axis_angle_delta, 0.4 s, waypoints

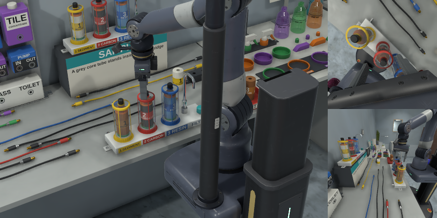R 338 130 989, 0 0 -100, 85 -52 0, 74. Base. Camera -965 821 1949, 70 -41 -58, -52 -86 -2

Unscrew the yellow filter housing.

position: 0.4 6.7 1.9; rotation: 0.05 -0.01 -1.00 6.6
base: 0.0 0.0 0.0
